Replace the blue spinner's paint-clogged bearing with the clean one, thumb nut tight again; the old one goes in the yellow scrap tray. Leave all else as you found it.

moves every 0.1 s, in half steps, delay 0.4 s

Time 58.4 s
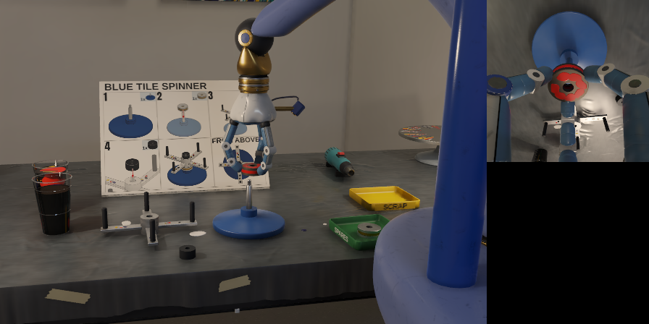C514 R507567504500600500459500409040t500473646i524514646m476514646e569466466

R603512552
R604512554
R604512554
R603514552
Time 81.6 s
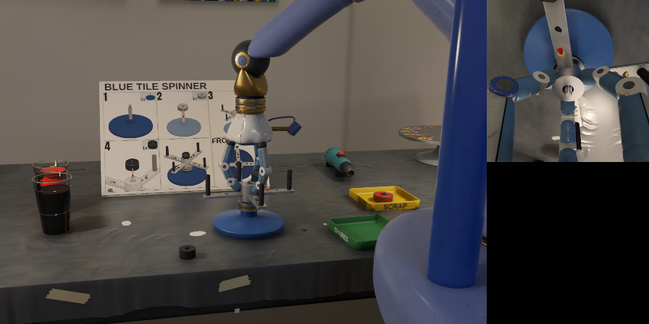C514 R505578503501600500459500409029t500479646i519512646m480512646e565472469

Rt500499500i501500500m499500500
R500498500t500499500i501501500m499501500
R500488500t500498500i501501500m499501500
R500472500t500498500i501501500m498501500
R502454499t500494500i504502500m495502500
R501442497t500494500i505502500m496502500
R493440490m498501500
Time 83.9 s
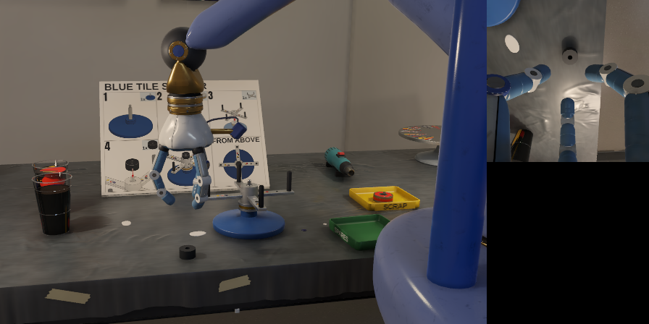C514 R478577466502600500459500409045t500470647i526515646m474515646e546474455

hold
R500500500
hold
R500502500t500502500i498499500m502499500
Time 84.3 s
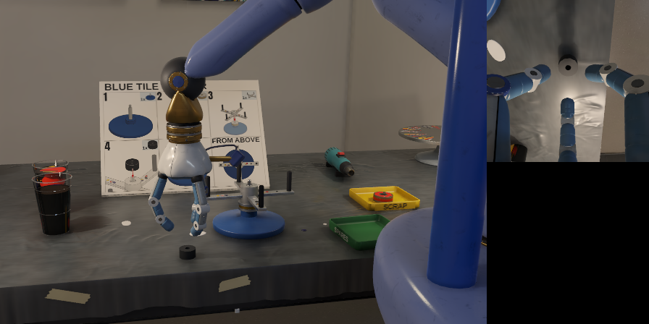C514 R478585465501600500459500409045t500470647i526515646m474515646e544477456

R500512500t500506498i494496498m506497498
R500526500t500502500i499499500m501500500
R500540500
R500544500t500498501i502501501m498501501
R502536499
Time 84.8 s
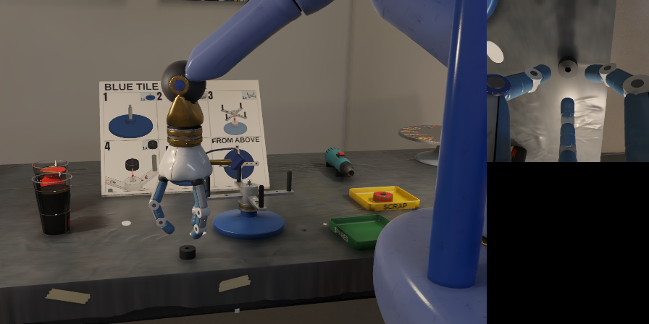C514 R478587465501600500459500409040t500472646i524514646m476514646e544477456

R502524499
hold
hold
R501500502
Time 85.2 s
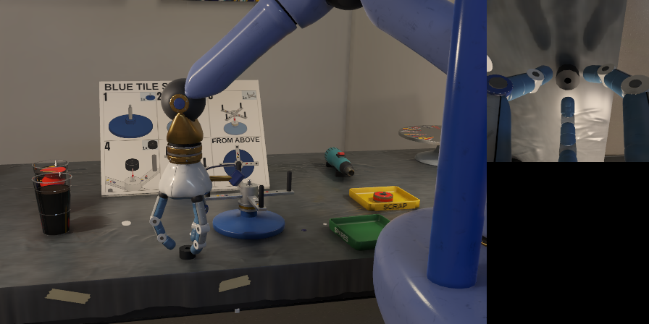C514 R478595465501600499459500409041t500472647i525514646m475514646e541482457

hold
hold
R500498500
hold
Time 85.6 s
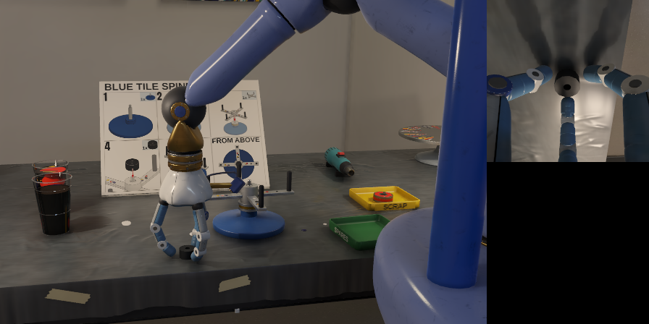C514 R478596465501600500459500409041t500472647i525514646m475514646e541483457

R499498498
hold
R500498500
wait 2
Rt500505500i496498500m504498500
hold
Rt500505500i496498500m504498500
Rt500505500i496498500m504498500
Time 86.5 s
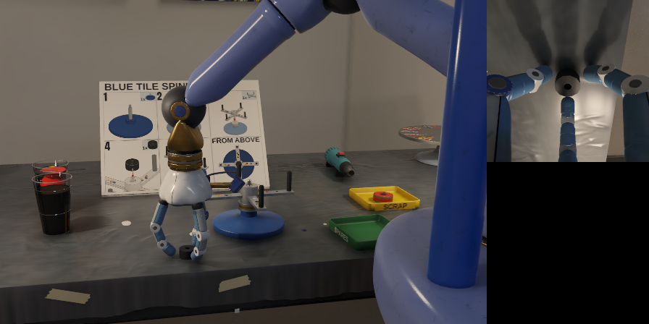C514 R478596465501600500459500409041t500472647i525514646m475514646e541482457

Rt500505500i496498500m504498500
Rt500505500i496498500m504498500
Rt500501500i498499500m500499500
Rt500504498i495497498m505497498
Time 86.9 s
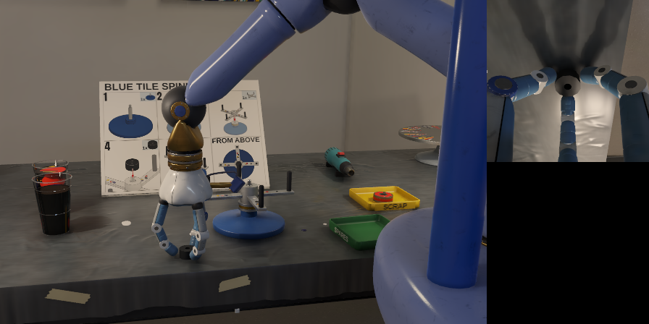C514 R478596465501600500459500409032t500477647i521512646m479512646e541482457

Rt500509496i490494495m510494495
Rt500512494i486492492m514492492
R500492500500494500500t500511495i487492493m514492493
R500480500500484500500
R500460500500478500500
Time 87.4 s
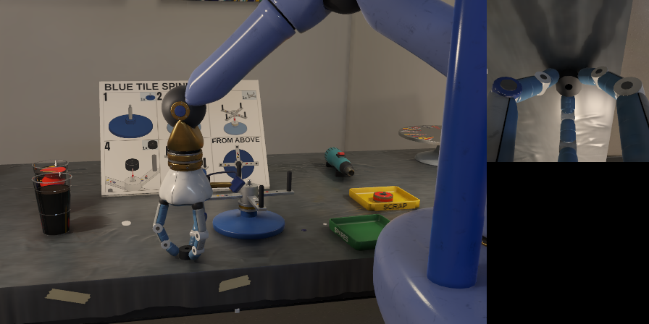C514 R478596465501600500459500409027t500480647i519511647m481511647e541482457

R500442500500476500500
R502422499500476500500
R503406501500476500500
R509398511500474500500
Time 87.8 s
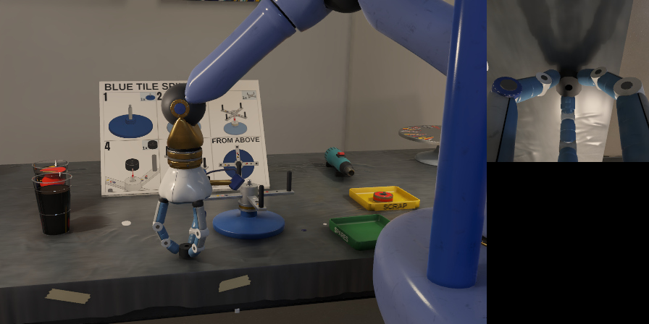C514 R477593465501600500466500406024t500481646i517510646m482511646e542481458

R521400529500474500500
R538420554499476498500
R555454577499476498500
R565484593499476498500
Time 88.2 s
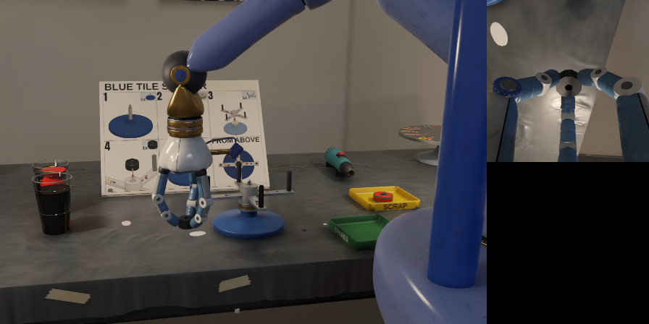C514 R478576465500600500483500402024t500481646i517510646m482511646e550472456

R569498599499476498500
R565502593501476497500
R562504588502474499500
R553508575502476499500
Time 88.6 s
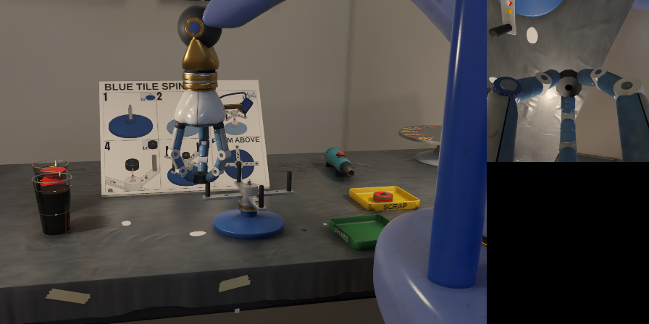C514 R485563475500600500499500400024t500481646i517510646m482511646e558467459

R543518558502476499500
R526524536500476500500
R511524517500476500500
R504518507502480499500
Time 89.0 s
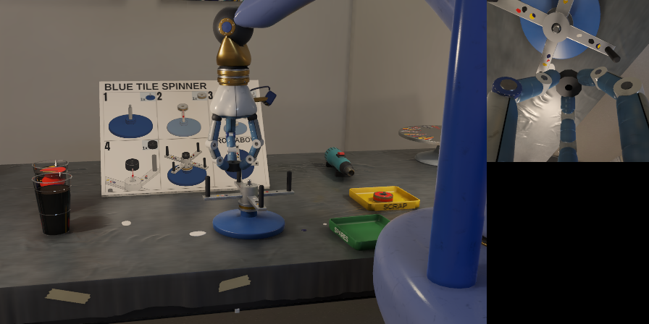C514 R498563494500600500517500401024t500481646i517510646m482511646e568467466

hold
hold
hold
R500502500
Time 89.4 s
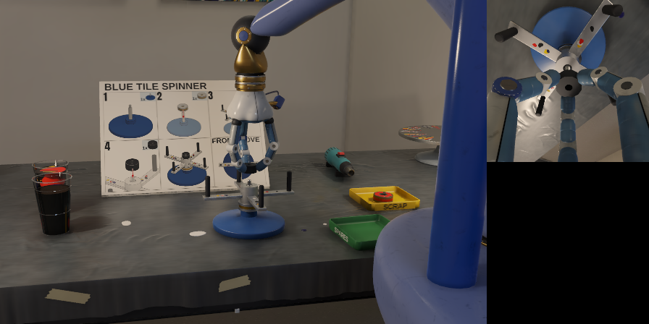C514 R505568503500600500536500407024t500481646i517510646m482511646e572471471

R498506501
R498508501
R498508501
R500508500
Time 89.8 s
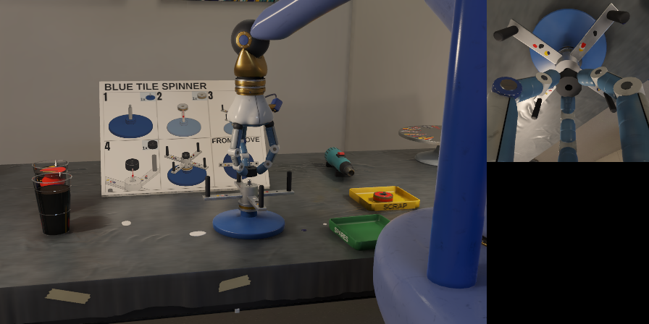C514 R505569503501600501538500407024t500481646i517510646m482511646e572471471

R500508500
R500508500
R500508500
R500508500
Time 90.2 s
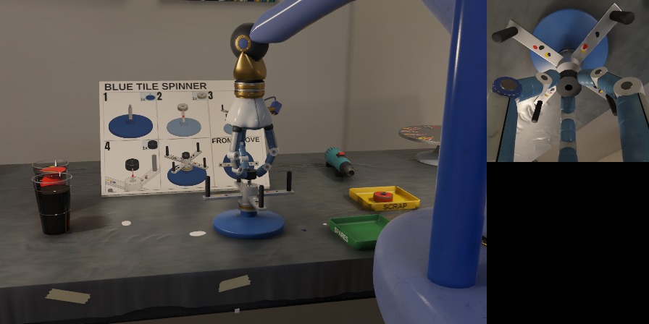C514 R505570504501600501538500407024t500481646i517510646m482511646e571472472

hold
hold
hold
R501498502498522501500
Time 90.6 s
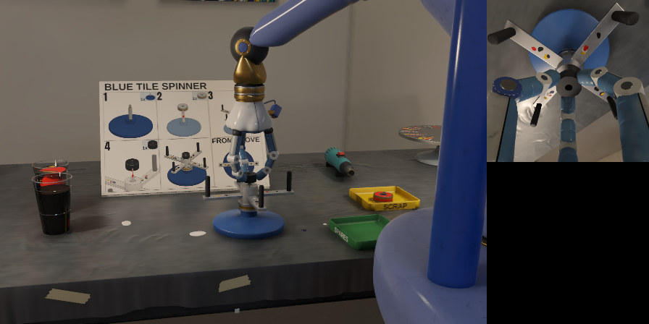C514 R505572504501600501538500407024t500482646i517511646m482511646e571472472

R501500502498548501500
R501500502500578500500
R500500500500600500500
R500500500501610502500
R500498500501612502500
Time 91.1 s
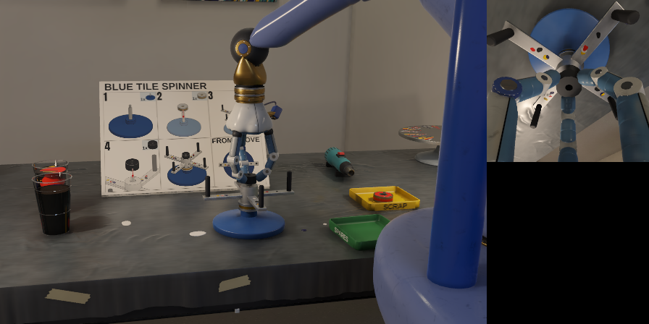C514 R505572504500600500528500404024t500482646i518510646m482511646e570472472

R502500499500612500500
R500500500500612500500
R500500500501612502500
R500500500499612503500
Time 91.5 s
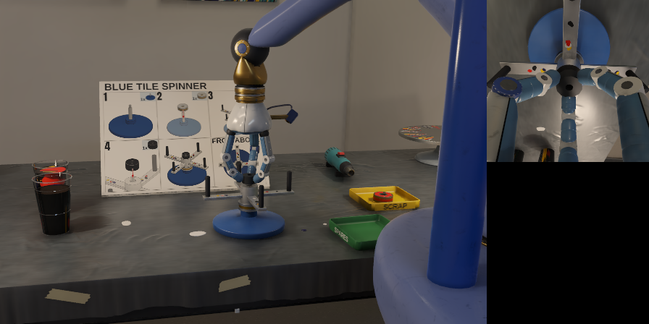C514 R505572504500600500468500405024t500482646i518510646m483511646e567470469

R500500500499612503500i485494493m511492494
R500500500500612500500
R499500498500614500500
R497500499498614501500
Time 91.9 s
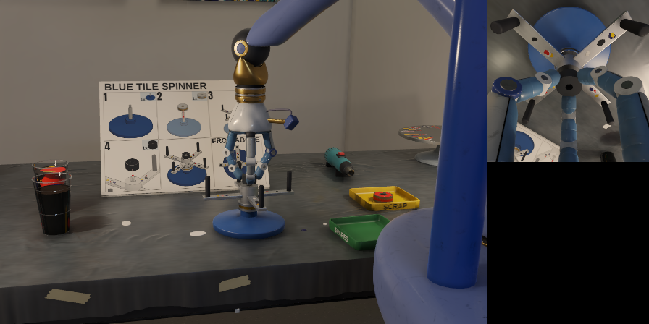C514 R505573503500600500406500467024t500481646i519510646m483511646e562468463

R498500501499612503500
R498500501501612502500
R497500499501612502500
R497500499500612500500
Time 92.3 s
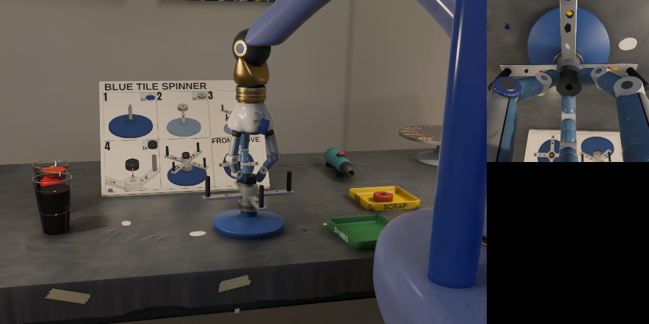C514 R505573503500600499407500537024t500481646i518510646m483511646e559467460

R498500501500612500500
R498500501501614502500i487494494
R498500501501612502500e474504471
R498500501500612500500
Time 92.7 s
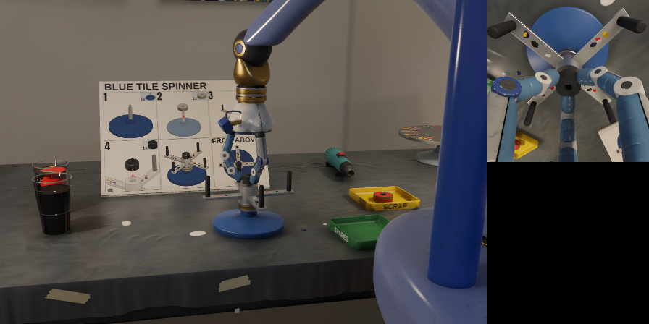C514 R505573503499600500471500596024t500481646i517510646m482510646e554466454

R498500501500612500500
R498500501501612502500
R498500501501612502500
R498500501500612500500
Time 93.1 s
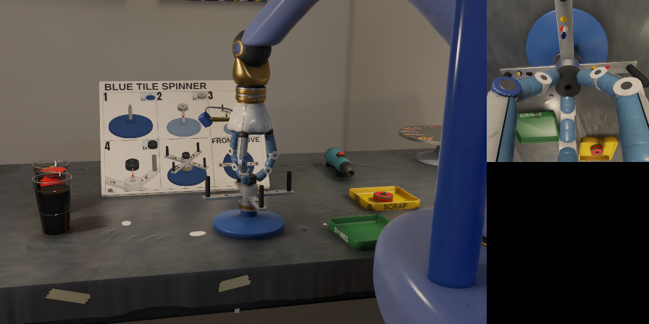C514 R505573503499600500541500591024t500481646i517510646m482510646e550467450

R500500500500612500500
R500500500500606500500
R500500500500568500500i488492494m514491494
hold
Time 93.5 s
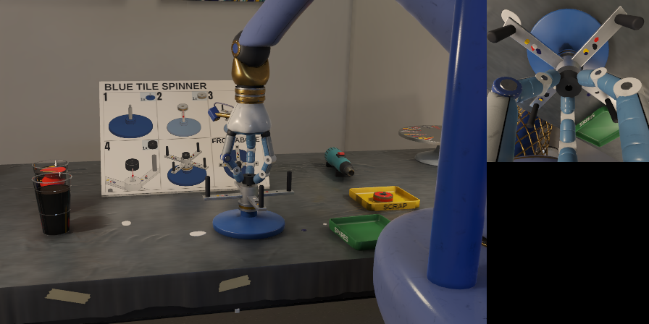C514 R504573503499600501594500533024t500482646i517511646m481511646e545468446

hold
hold
Rt500505498i493496497m507496497
R500500500500496500500t500501500i499500500m500501500
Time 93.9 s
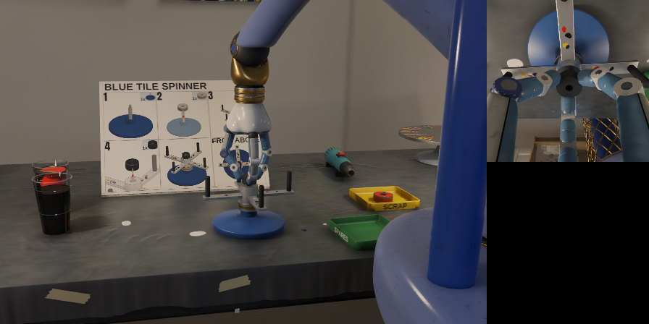C514 R504573504500600500594500465024t500482646i517511646m482511646e541470442

R500500500500492500500t500499500i501500500m499500500
R500502500500480500500t500498500i501500500m499501500
R500502500500444500500t500498500i502501500m498501500
R500500500500408500500t500497500i502501500m498501500
R501498502500388500500t500496500i504502500m497502500
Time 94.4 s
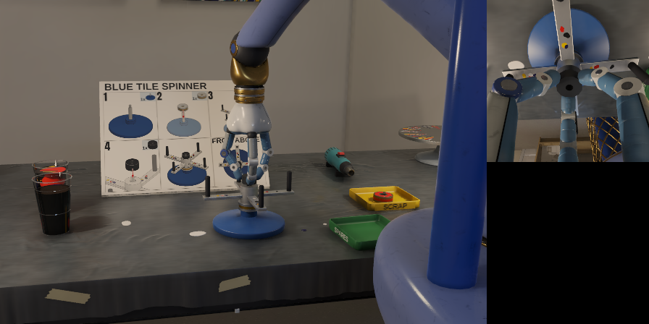C514 R504573504500600501594500465026t500481647i518512647m481512647e541470442

R503498501500386500500i502501500
R502498499500386500500t500497500m499500500
R500498500502384499500i500499500
R500498500502384499500
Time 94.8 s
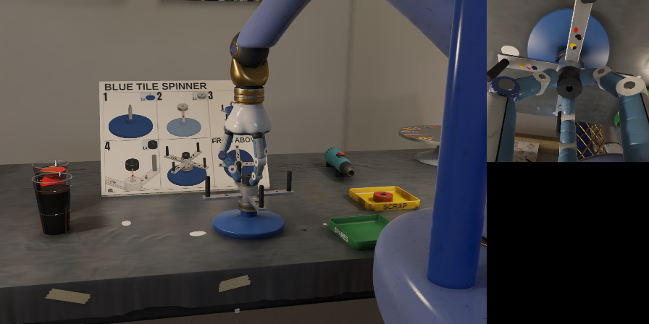C514 R504573504500600500600500502031t500479647i520513647m479513647e543469444

R500500500499386498500t500499500
R502500499499386498500
R501500502499384498500
R500498500500384500500
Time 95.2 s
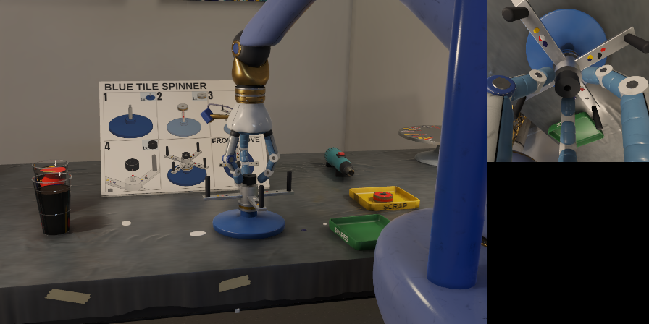C514 R504573504500600501566500575036t500475647i522514647m477513647e549467449

R500498500500384500500
R502498499500386500500
R502500499499386498500
R500500500499386498500e513504520
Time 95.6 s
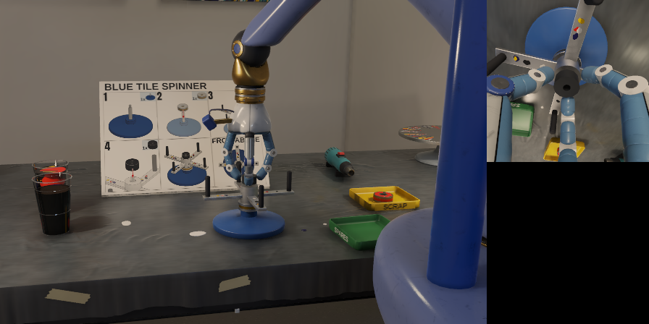C514 R504573503500600500489500599036t500474647i522513647m477513647e553467454

R500500500499386498500
R500500500502386499500
R501500502502386499500
R500500500499386498500
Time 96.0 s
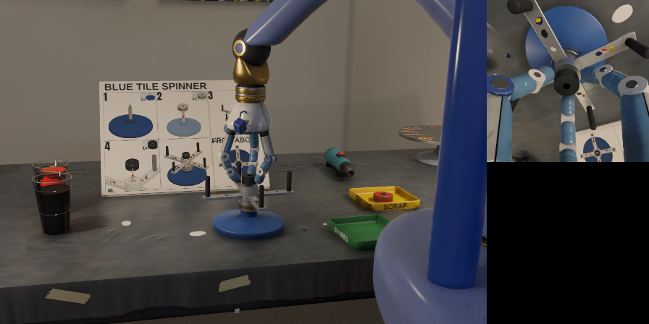C514 R505573503500600499414500550036t500474647i522513647m477513647e559467459

R500500500499384498500
R502498499500384500500
R502498499500386500500
R500500500501386497500
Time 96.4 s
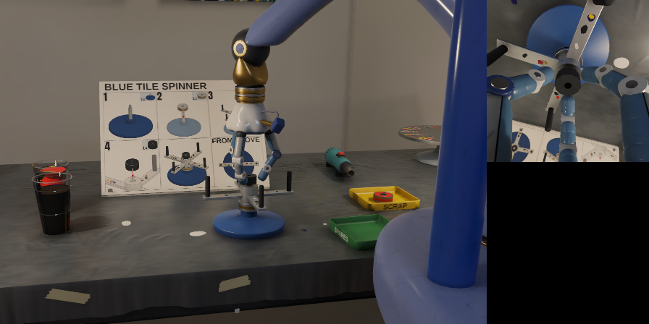C514 R505573503500600500402500480036t500474647i522513647m477513647e562468463

R500500500501386497500
R502500499500386500500
R502500499500394500500
R500500500500430500500
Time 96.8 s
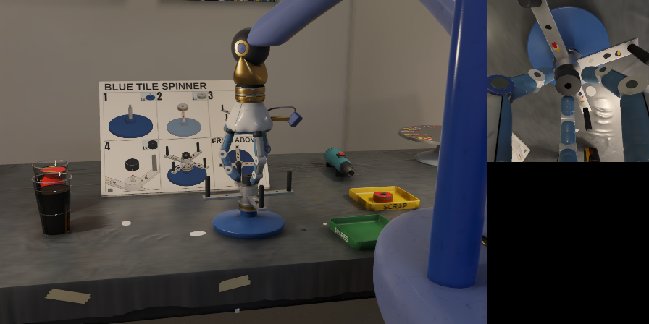C514 R505572503500600500458500409036t500474647i522513647m477513647e567470469

hold
R500498500500496500500
hold
Rt500503500i497498500m503498500
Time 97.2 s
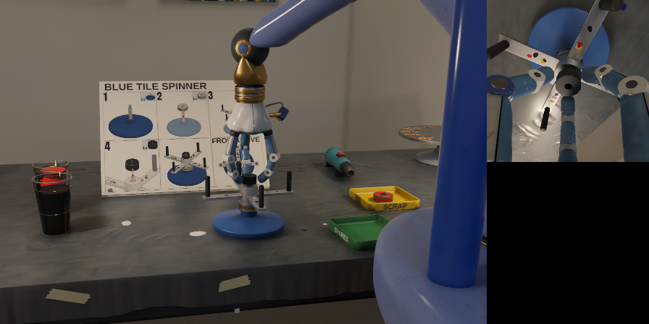C514 R505572503501600500533500406036t500474647i522513647m477513647e571472473

R500500500t500505500i495497500m505497500
R500502500500502500500t500505500
Rt500505500i495497500m505497500
Rt500505500i499500500m501500500
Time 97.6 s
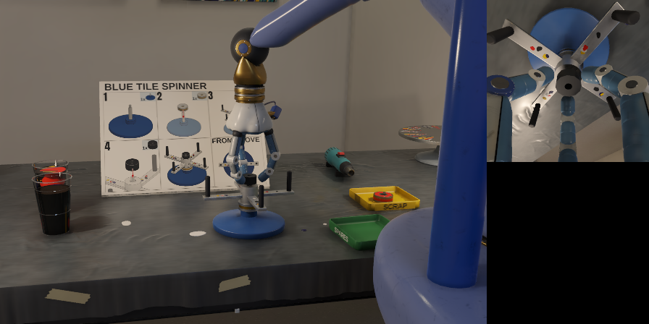C514 R505572503501600500538500408036t500474647i522513647m477513647e571472473

R500500500500502500500t500502499i495497498m504498498
R500500500500506500500t500506497i490494495m509495495
R500500500500518500500t500510495i485491492m514491493
R500500500500538500500i485491492m514492493
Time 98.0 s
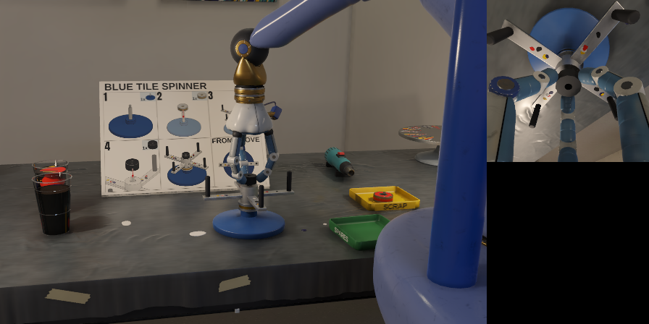C514 R505572503501600500537500407027t500479647i519511648m481511647e571472473

R500500500500570500500
R500500500501596502500t500508496i487494494m510493495
R500498500501608502500t500507497i488495495m509493496
R500498500499612503500t500508496i486495494m510492495
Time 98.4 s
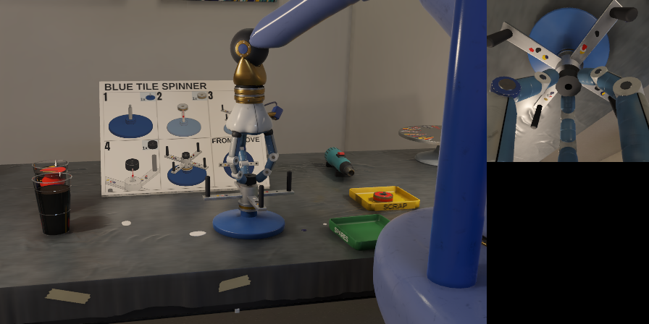C514 R505573503501600500529500404025t500480646i518510647m483510646e570472472

R500500500498614501500t500510496i485494493m511492494
R500500500500614500500i484494493m512492494
R500498500500614500500
R500498500501612502500
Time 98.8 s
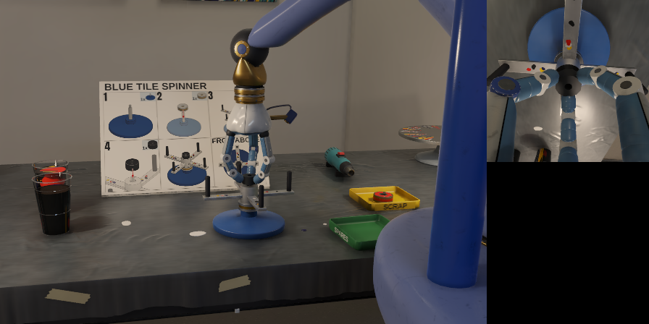C514 R505573503501600500462500408025t500480646i519509647m483510646e566470468

R500500500501612502500
R500500500501612502500
R500500500499614503500
R500500500498614501500
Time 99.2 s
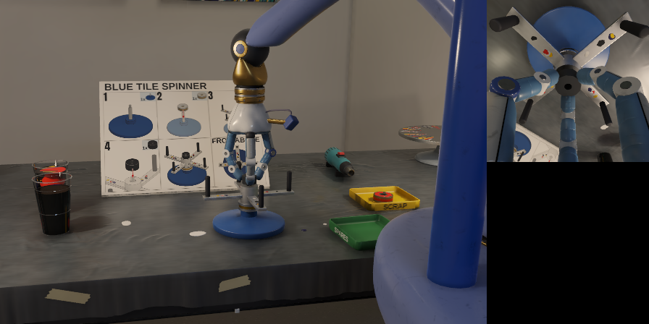C514 R505573503500600499406500465024t500480646i518510647m483510646e562468463

R500500500500612500500
R500500500500614500500
R500500500501614502500
R500500500501612502500
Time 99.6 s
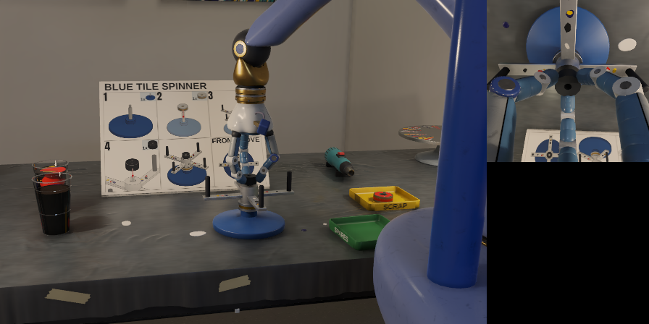C514 R505573503499600499410500544024t500480646i518509646m483510646e558467459

R499500498501612502500
R500500500500614500500
R500500500498614501500
R500500500501614502500e473506472
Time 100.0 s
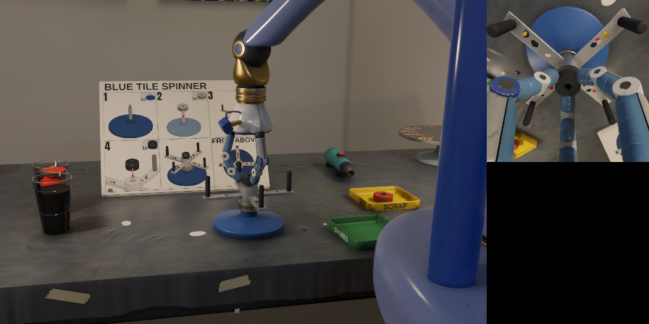C514 R505573503499600500471500596024t500480646i518510646m483510646e554466454

R500500500501612502500
R500500500500612500500
R500500500500612500500
R500500500500614500500
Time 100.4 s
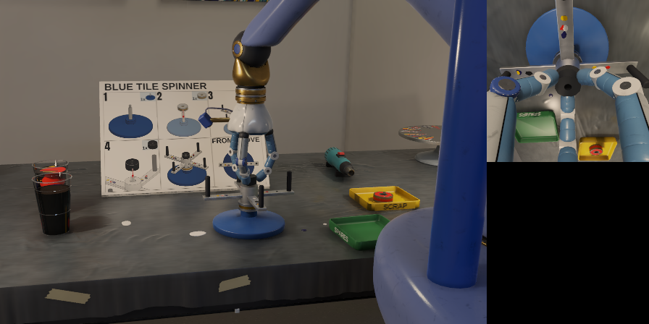C514 R505573503499600500550501587024t500480646i517510647m482510646e549467449

R500500500501614502500
R500500500500606500500
R499500498500568500500
R499500498500526500500
